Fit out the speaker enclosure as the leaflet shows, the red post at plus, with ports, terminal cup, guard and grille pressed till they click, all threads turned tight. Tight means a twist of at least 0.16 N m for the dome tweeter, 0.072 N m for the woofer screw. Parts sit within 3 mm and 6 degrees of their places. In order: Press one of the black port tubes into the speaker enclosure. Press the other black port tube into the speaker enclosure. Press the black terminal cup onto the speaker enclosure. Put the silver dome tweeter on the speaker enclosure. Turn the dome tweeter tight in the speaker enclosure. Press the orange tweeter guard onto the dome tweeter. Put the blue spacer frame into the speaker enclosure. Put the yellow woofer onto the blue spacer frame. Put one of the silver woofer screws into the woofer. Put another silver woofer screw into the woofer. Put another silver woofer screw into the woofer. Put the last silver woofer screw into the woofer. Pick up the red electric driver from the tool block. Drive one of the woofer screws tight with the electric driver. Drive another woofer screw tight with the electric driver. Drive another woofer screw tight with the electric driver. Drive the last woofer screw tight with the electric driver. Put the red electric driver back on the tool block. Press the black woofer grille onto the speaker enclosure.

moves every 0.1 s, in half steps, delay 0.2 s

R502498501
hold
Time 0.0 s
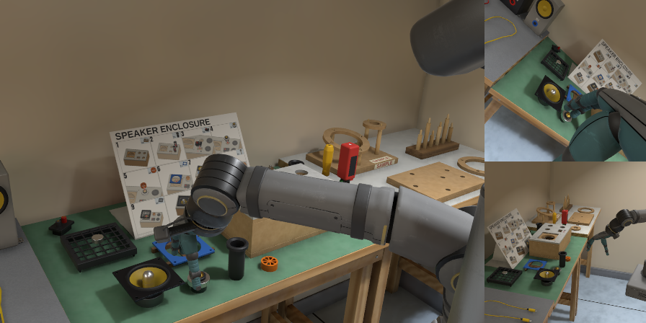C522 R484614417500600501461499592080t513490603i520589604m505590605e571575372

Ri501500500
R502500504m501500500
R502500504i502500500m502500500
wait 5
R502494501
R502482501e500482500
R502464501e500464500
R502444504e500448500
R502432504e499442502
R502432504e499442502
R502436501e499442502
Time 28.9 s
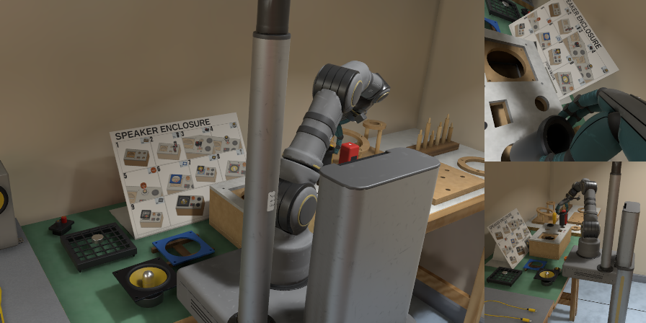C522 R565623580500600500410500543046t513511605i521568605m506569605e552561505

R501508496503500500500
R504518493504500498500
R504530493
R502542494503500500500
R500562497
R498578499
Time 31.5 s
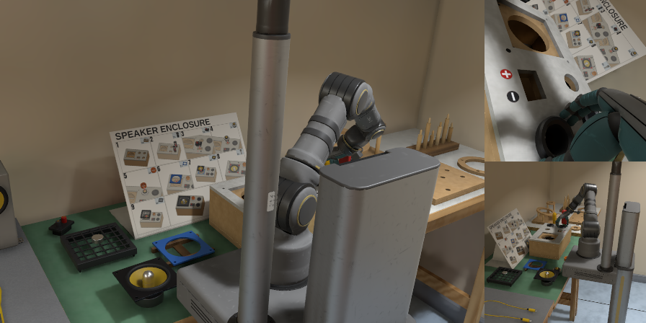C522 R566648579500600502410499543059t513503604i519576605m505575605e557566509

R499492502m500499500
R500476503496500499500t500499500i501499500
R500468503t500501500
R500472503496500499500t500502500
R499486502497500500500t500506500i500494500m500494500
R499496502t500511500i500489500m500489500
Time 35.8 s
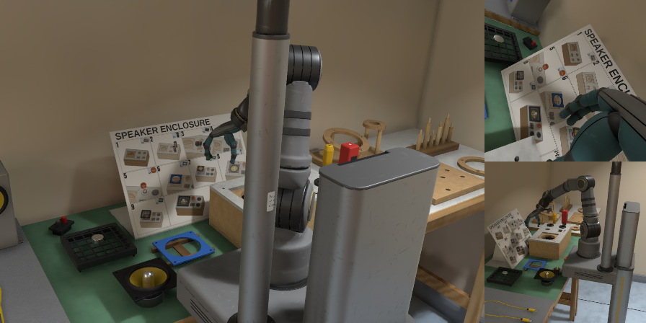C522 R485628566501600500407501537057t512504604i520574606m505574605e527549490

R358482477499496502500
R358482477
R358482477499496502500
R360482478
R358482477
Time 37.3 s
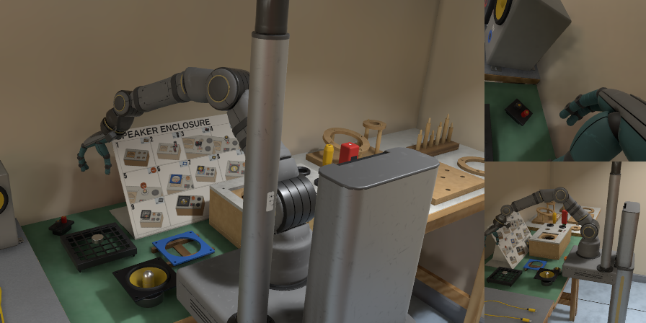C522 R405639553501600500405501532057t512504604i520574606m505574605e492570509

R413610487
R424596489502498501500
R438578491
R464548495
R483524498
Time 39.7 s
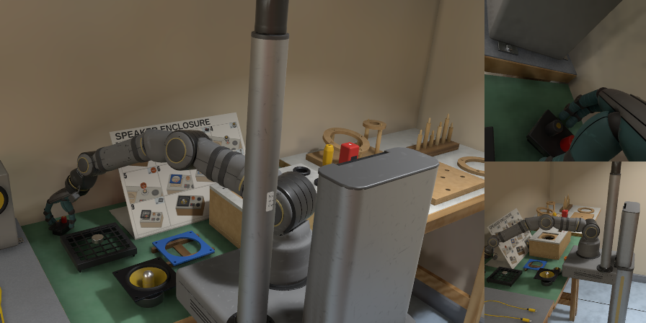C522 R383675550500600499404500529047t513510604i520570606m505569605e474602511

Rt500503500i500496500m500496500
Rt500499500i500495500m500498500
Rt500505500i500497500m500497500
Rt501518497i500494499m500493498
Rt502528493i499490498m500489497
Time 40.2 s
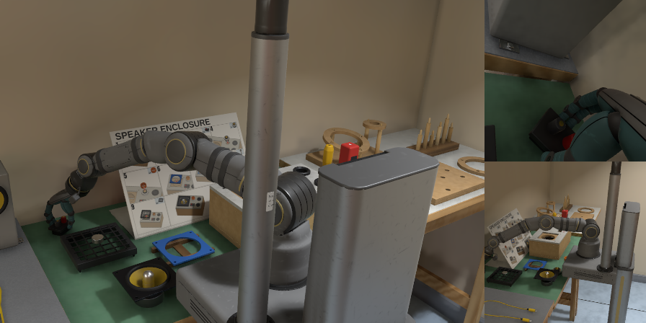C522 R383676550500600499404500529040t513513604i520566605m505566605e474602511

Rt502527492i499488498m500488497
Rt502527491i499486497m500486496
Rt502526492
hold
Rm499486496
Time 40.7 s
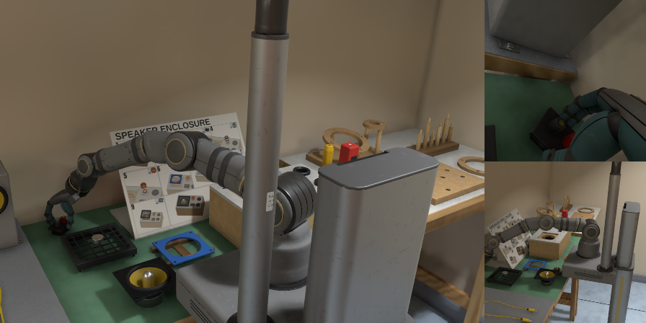C522 R383676550500600499404500529036t513517604i520565605m506566605e474602511

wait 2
R508468499500504500500
R518436497500510500500
R545406491500528500500
R573398487500546500500
R597396484501560498500
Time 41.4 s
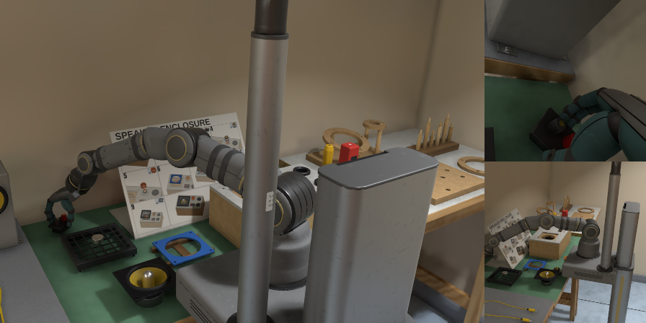C522 R385670550500600499405500532036t513517604i520565605m506565605e476593510

R608394486501566498500t503527492
R611394486500568500500
R611394486500570500500
R612398484500572500500
R614406485501574498500
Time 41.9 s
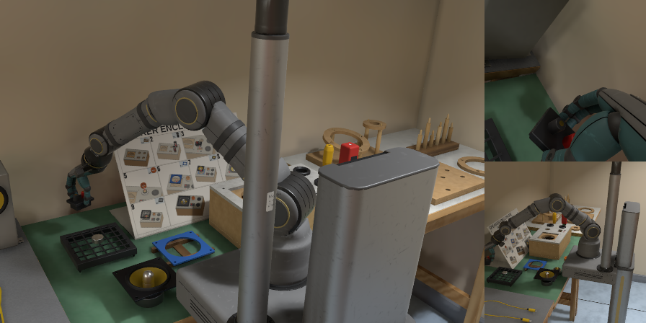C522 R406647546500600500429500571036t513516604i520565605m506565605e484565490

R617432488501576498500
R621460492501578498500
R623482496500580497500
R623494502500580497500
R622498503500580497500
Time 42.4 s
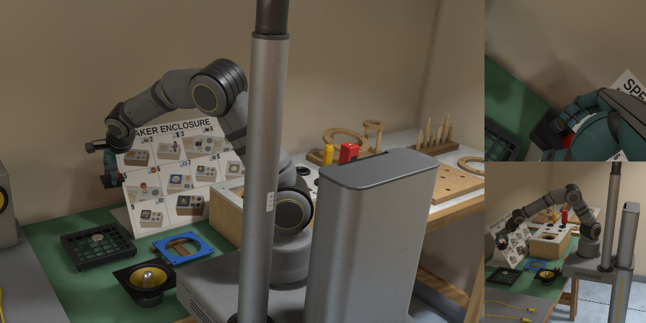C522 R430635543499600500475500597036t513516604i520565605m506565605e494555474

R624500505501580498500
R624500505501580498500
R624500505501580498500
R622498506501580498500
R621498508500580497500
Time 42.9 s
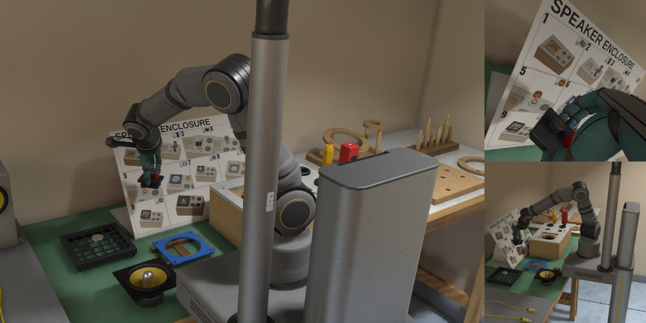C522 R452635544499600500525501597036t513516604i520565605m506565605e500552470

R621498513500580497500
R620500518500580497500
R619500522501580498500
R619500525501578498500
R619500525500578500500
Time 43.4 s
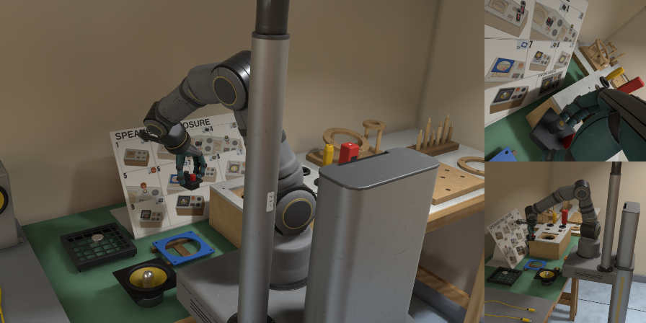C522 R477635546500600500573501569036t513516604i520565605m506565605e502551471

R619500525498578499500
R619500528498580499500
R618500529498580499500
R618500532500578500500
R618500535500578500500
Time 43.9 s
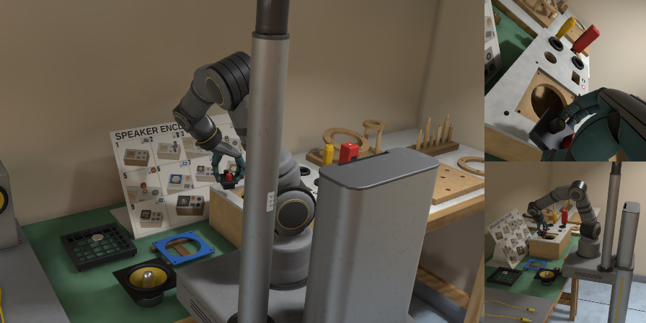C522 R501635551500600500598500520036t513516604i520565605m506565605e496554477

R617500539501578498500t504527491
R618500542500578497500
R616502543500578500500
R618502545500578500500
R619506546500578500500
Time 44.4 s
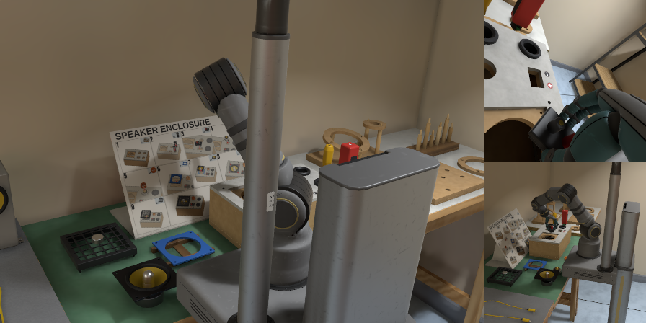C522 R527635559500600500591500459036t515517604i520566605m505565605e491561494

R615512545501576498500
R595526538501562498500
R570538529503546500500
R539534516t501527492
R519520509502512501500
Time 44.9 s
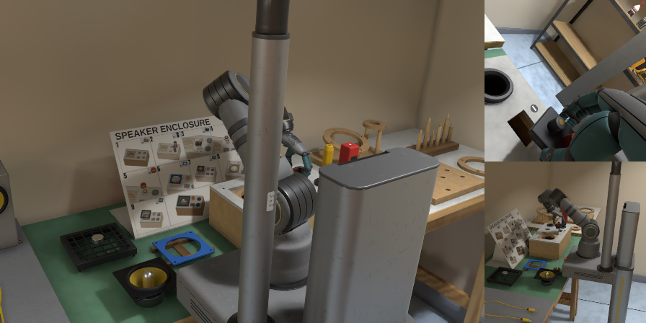C522 R548639567500600500562500421036t515517604i520566605m505565605e498573517

R506506502
hold
hold
hold
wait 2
R497498500t500527491
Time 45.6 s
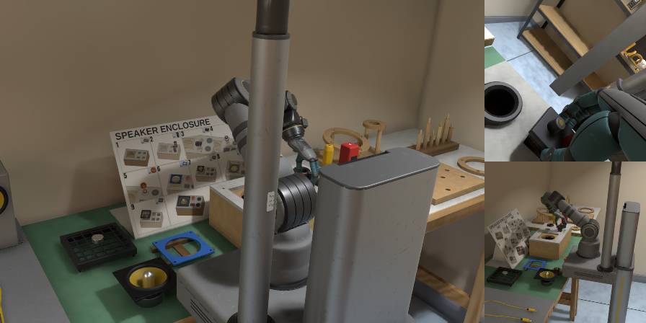C522 R551641568500600501557501418036t515517604i520566605m505565605e500575520

hold
hold
hold
hold
R500508500500498500500
R498518499500496500500
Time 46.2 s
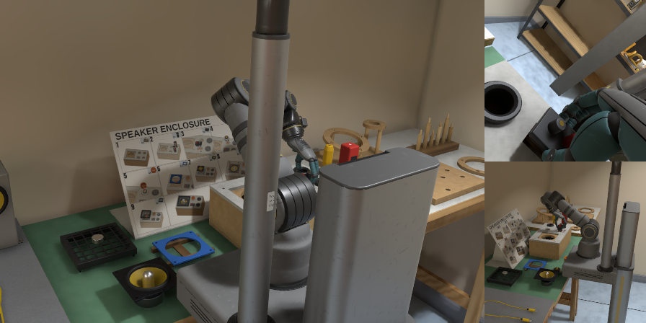C522 R550641568500600501557501418036t513517604i520565605m505565605e500575519

R498526499
R498526499
R500518500
hold
hold
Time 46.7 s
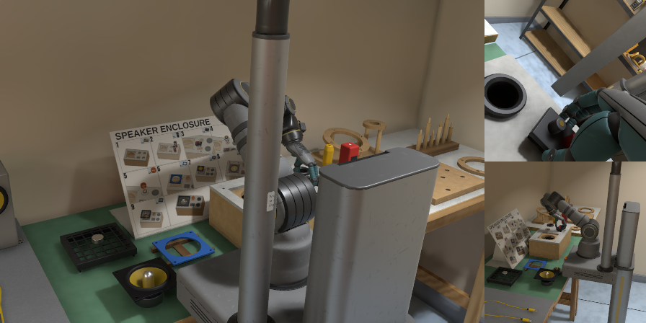C522 R550646568500600501559501419036t513517604i520565605m505565605e499576520

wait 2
R500504500501502498500
R500508500
R500510500
R502508501t502521495i499490499m500490498
Rt501507499i500497500m500496499
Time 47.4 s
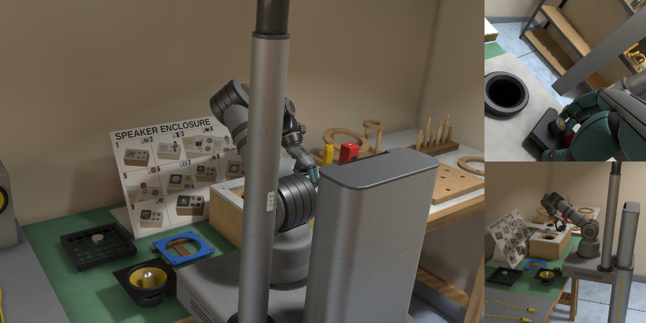C522 R550647568500600501558501419036t513517604i520565605m505565605e499577520

Rt500499500i500501500m500501500
Rt500499500i500501500
R500500500t500499500i500502500m500502500
Rt500499500i500503500m500503500
Rt500495499i500505500m500506500
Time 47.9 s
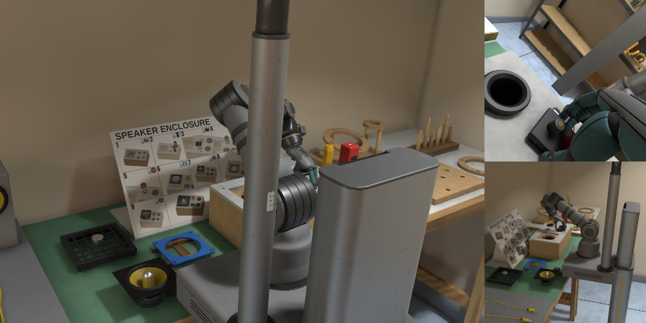C522 R550647568500600501558501419040t513514605i520567605m506566605e499577520

Rt500494499m500507500
Rt500496500m500506500
Ri500499500m500505500
R500498500i500498500m500503501
R502484501497498500500t500501500
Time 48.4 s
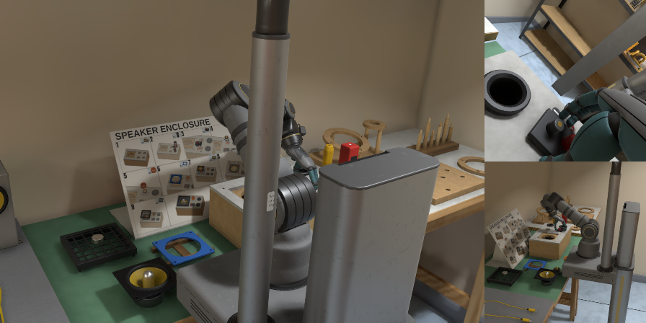C522 R550647568500600501558501419052t513508604i520572605m506574605e499577520

R503472500m500500501
R504470501497498500500m500497500
R503480500t500503500i500497500m500498500
Rt500508500i500491500m500493499
R500502500t500512500i500488500m500488500
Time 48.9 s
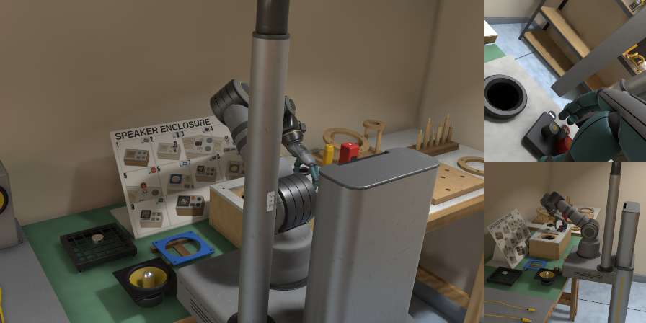C522 R550644568500600500559500419049t513509604i520569605m506573606e499576520

R500506500t500511500i500489500m500488500
R500508500t500505500i500495500m500488500
R500508500t500502500i500497500m500495500
R500510500i500499500
R499512502t500505499i499496499m500498499
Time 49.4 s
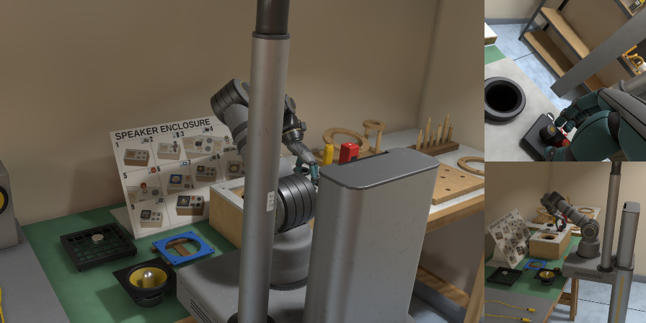C522 R550644568500600500559500419024t513521604i520557605m506559605e499576520

R497516503t500501500i500499500m500498500
R497518503t500506499i500497499m500496499
R498524506t501515496i499493498m499492498
R498528506t502525491i498489496m499488495
R499530504t502523492i499491497m499491496
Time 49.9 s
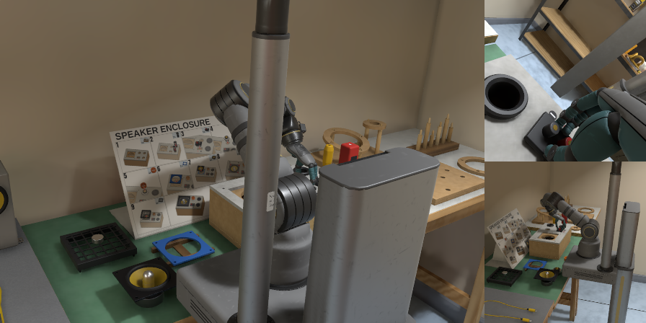C522 R550645568501600500559500419020t513522604i520554605m506556605e499577520

R496530505t502514495i499493498m500495498
Rt501499501i500498501m500500501
Rt501494503i500500502m501502502
Rt501492504i500500503
Rt501492504i501501503m500503503
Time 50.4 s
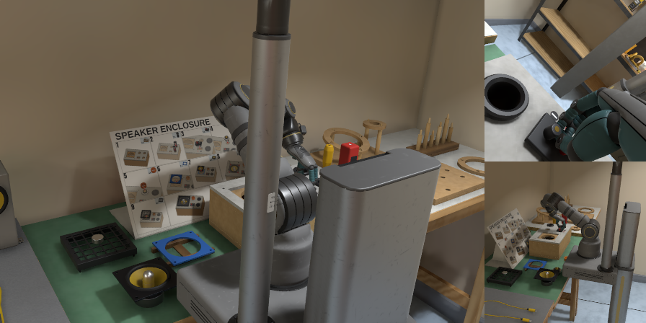C522 R551646568502600500558499419000t512539600i519548602m505548602e499578521

Rt501491503
Ri501502502m500503502
R494532510t500491503
Rm500503502
Rt500492503i501502502
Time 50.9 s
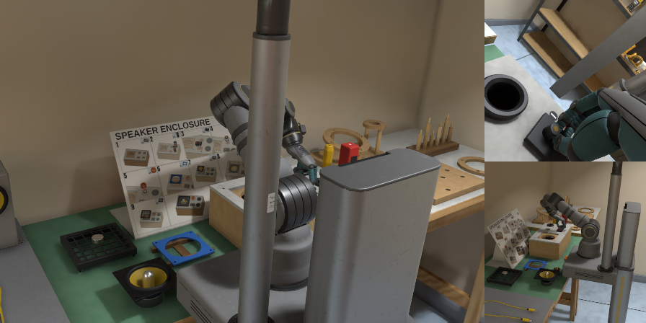C522 R551646568502600500558499419000t513535601i519548603m505549603e499578521

Rt500491503
Rm500503502
Ri501503502
hold
R494528510m500504502
R495502506500496503500
R493470502500494503500t500490503
R467442495500480503500t500486503i501509502m501509502
R435422489500464503500t500479502i501518502m501518502
R397434481500446503500t500475500i500524500m500523500
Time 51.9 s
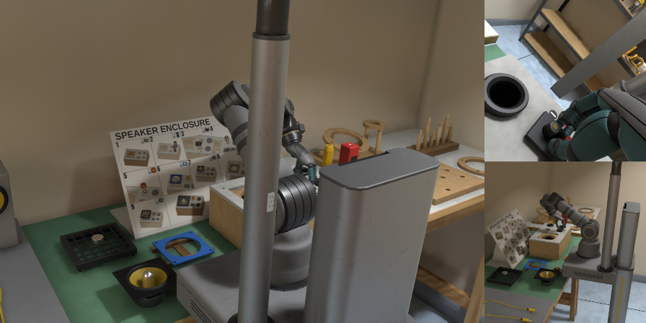C522 R549643568501600500561499421015t513526604i520553605m505554605e498575519

R372462479500432500500t500479499i499520499m500519499
R362490475500424500500t500488499
R358504471500422500500
R359512467499422502500
R362514464499422502500
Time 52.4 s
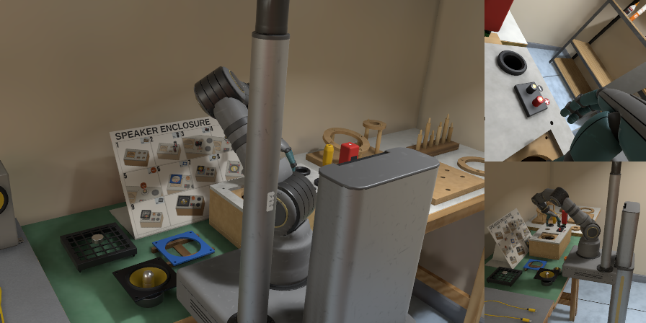C522 R525635564500600501590500456065t513501604i520578605m506578605e490564499

R364514461500420500500
R367514458500420500500
R371514453500420500500
R373514450500420500500
R376514444499422502500
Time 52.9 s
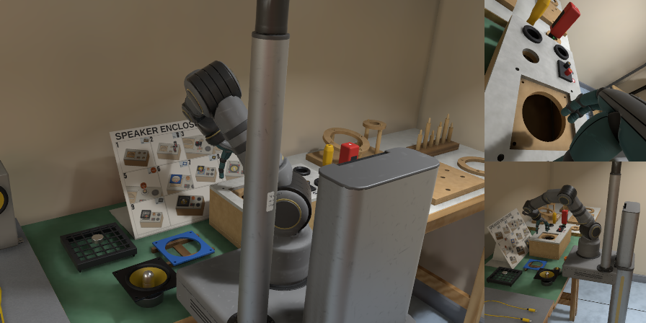C522 R497637556500600500599500511066t513500604i520578605m506578605e490558481

R379514441499422502500e516486445
R381512438499422502500e519488451
R385512434500420500500
R388512431500420500500
R392514426500420500500
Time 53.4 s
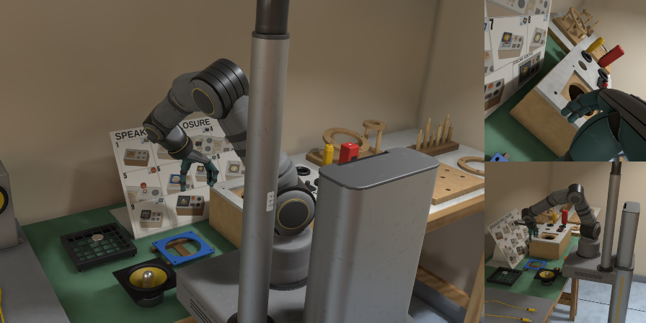C522 R472640544500600500578500562066t513500604i520578605m506578605e494555470

R394514423499420502500
R398514419499420502500
R401512416499420502500
R405512411500422500500
R406512407500422500500
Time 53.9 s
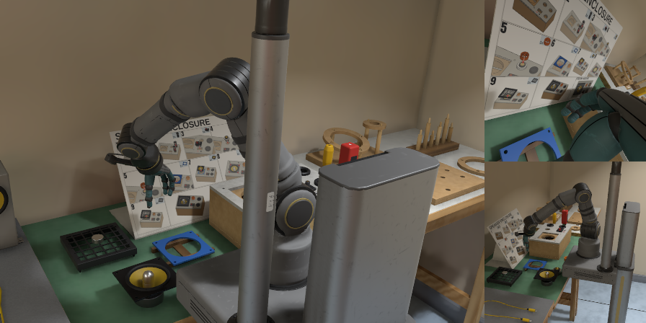C522 R450643528500600500532500595066t513500604i520578605m506578605e498553464

R409512404500422500500
R413512399499420502500
R415514396499420502500
R418514391499420502500
R420514388499420502500
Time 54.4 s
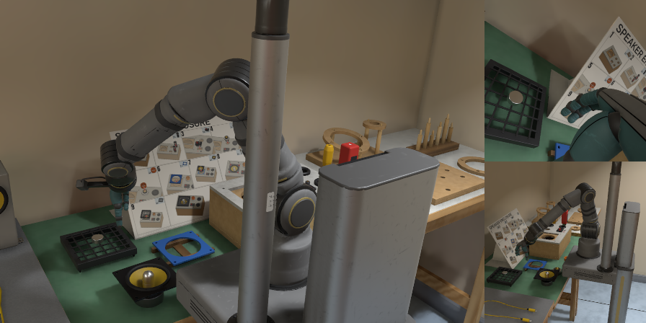C522 R429646505500600501471500596066t513500604i520578605m506578605e500553461

R424512383499420502500
R427512380497420500500
R432512377498422499500
R434514375500422500500
R438514371499422502500
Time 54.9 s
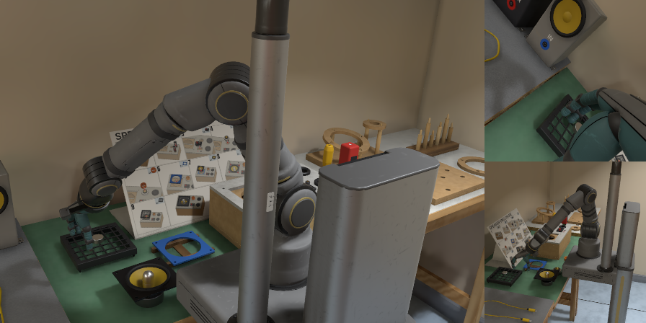C522 R415648483501600500428500570066t513500604i520579605m506578605e498555459

R441514371499424502500
R449510386497432500500
R459508408497444500500
R475504444497464500500
hold
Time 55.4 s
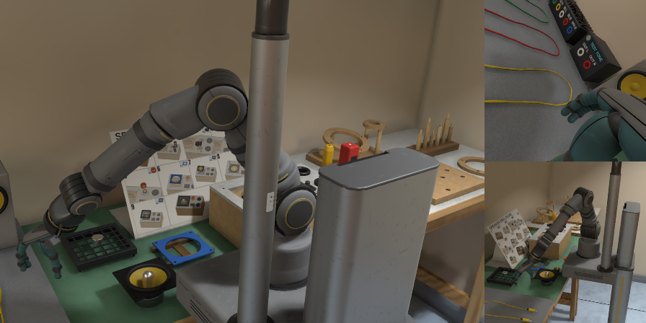C522 R403651458501600501403500526066t513500604i520579605m506578605e492558459

hold
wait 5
R502500504
hold
hold
hold
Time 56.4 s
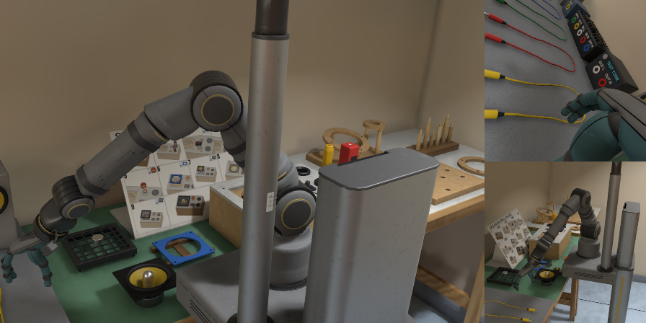C522 R402652455500600500402500518066t513500604i520579605m506578605e491558460

B500499500
B498493500
B494481500
B489466499
B485454499
B482445499
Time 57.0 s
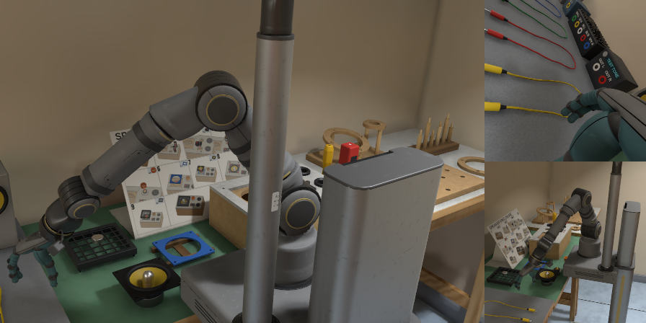C522 R408652457501600500402501518066t513500604i520579605m506578605e498558463

B481441499
B481440499
B482444499
B484451499
B488461499
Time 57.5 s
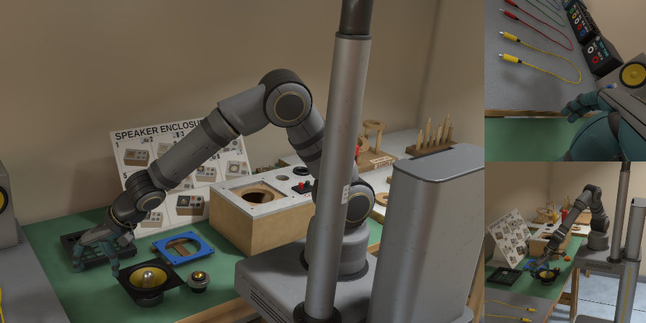C522 R441651467500600500402500519066t513500604i520579605m506578605e527558472

B492474500
B496488500
B499490500
B500479500
B500462500
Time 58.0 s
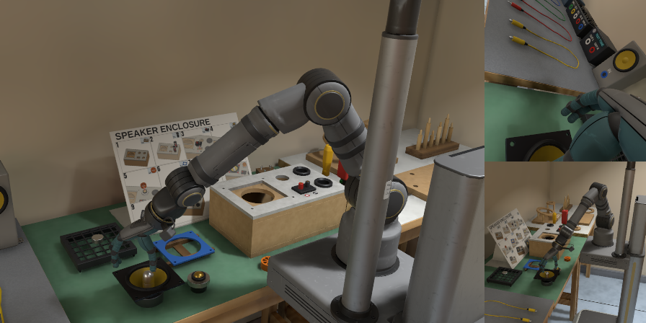C522 R450652470500600500402500519066t513500604i520579605m506578605e540558476

B500449499
B500441499
B500440500
B500444500
B500454500
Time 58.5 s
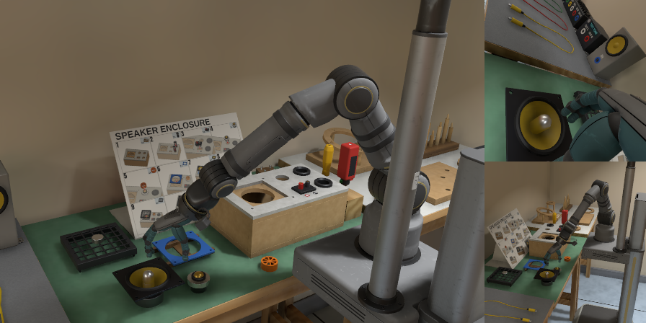C522 R474651487500600500402500519066t513500604i520579605m506578605e561558490

B500468500
B500484500
hold
hold
hold
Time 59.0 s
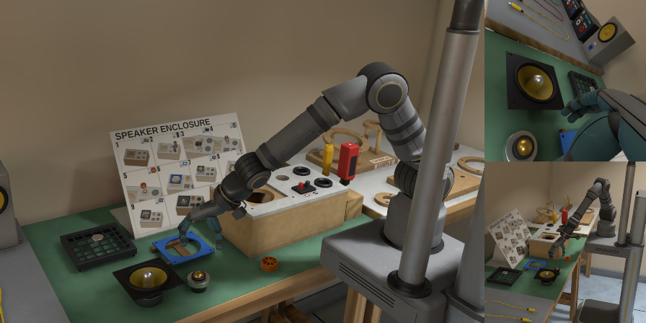C522 R484651493500600500402500519066t513500604i520579605m506578605e572558498

hold
hold
hold
R502524501
R503550500
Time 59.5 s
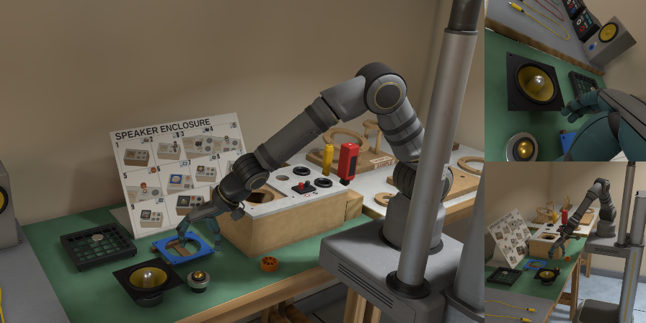C522 R483652493500600500402500519066t513500604i520579605m506578605e572558498

R504568498500498500500
R504566498
R504544501
hold
R502506501
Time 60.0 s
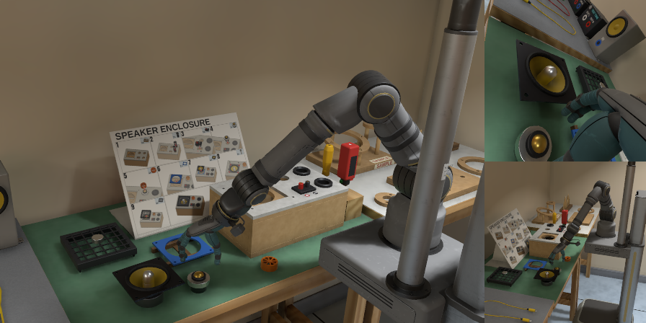C522 R484663492501600500402501518066t513500604i520579605m506578605e568563493

hold
hold
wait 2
R496520502
R493540502
R493554502
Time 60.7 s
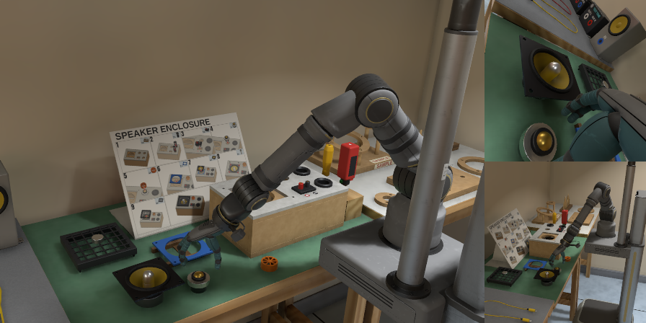C522 R484664492500600500402500518066t513500604i520579605m506578605e567564492

R497552500500500503500t500503500i500497500m500497500
R500538503t500505500i500494500m500495500
R502522501t500505500m500495500
R500508503500500500500t500507500
R500502503t500502500
